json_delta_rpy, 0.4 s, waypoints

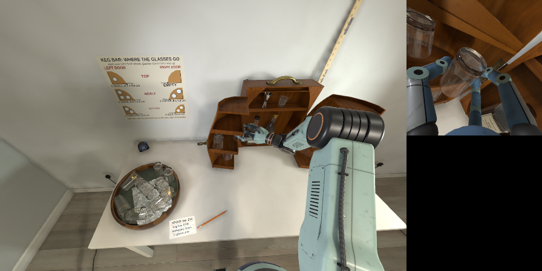R 656 -55 255, 70 68 -21, 70 -71 8, 41, tips 0 -54 147, 10 12 149, -12 12 150. Base. Head -3 43. Camera 53 206 784, 73 -4 -68, -5 -100 0

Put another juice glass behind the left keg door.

{"arm": {"position": {"x": 26.9, "y": 27.3, "z": 0.8}, "rotation": {"roll": 0.1, "pitch": 0.0, "yaw": -0.1}, "grip": 0.18, "thumb": {"thumb_x": 0.0, "thumb_y": 20.0, "thumb_z": -2.2}, "index": {"index_x": -3.6, "index_y": -10.5, "index_z": -3.3}, "middle": {"middle_x": 4.1, "middle_y": -10.6, "middle_z": -3.4}}, "base": {"forward": 0.0, "left": 0.1, "turn_left": 0.0}}
